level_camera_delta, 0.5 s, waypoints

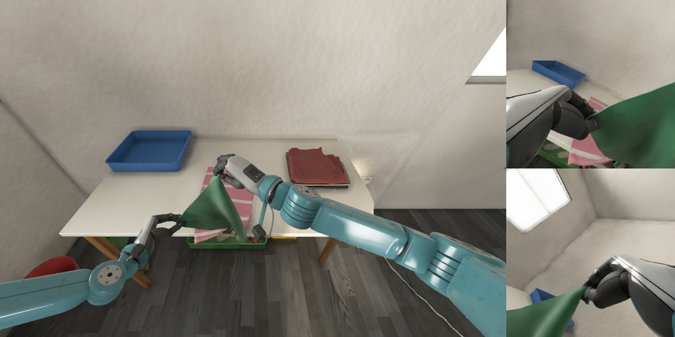R -84 344 357, -62 60 50, -47 -80 38, 0, tips 15 47 121, 21 55 126, 6 54 124. L -221 525 328, 75 42 51, 56 1 -83, 0, tips 17 -44 122, 22 -54 125, 6 -53 124. Base. Head 0 42. Camera 711, 0 67 74, 100 0 0

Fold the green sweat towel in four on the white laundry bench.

R550505500497518497500t506529482i498475486m499490494 L524474512493527513500t503468482i497525487m500510495 B500500500
